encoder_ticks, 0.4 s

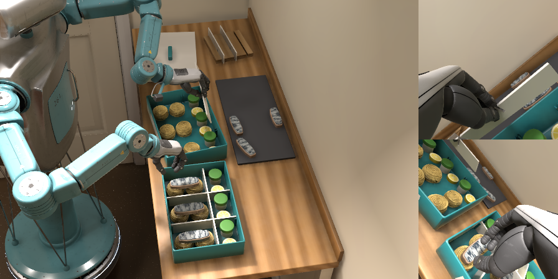R joints 86 60 -74 112 75 -62 18, 521 -219 116, -1 0 -100, 82 57 0, 21, tips 15 29 124, 21 65 125, 4 65 125. L joints 108 18 -111 108 35 -100 118, 577 105 128, 42 18 -89, -81 -36 -46, 0, tips 14 -40 124, 21 -51 126, 5 -54 125. Torso joints 274. Base. Camera 766 -1327 1386, -8 70 -71, 99 12 0
3024,2729,1209,3320,2901,1346,2257,21,15,29,124,21,65,125,4,65,125,3271,2253,787,3279,2441,914,3388,0,14,-40,124,21,-51,126,5,-54,125,274,0,0,2048

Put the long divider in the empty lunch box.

3025,2729,1209,3320,2902,1346,2257,22,15,28,124,21,65,125,4,65,125,3238,2082,800,3193,2443,826,3426,0,25,-90,88,17,-18,104,5,-37,115,274,0,0,2048
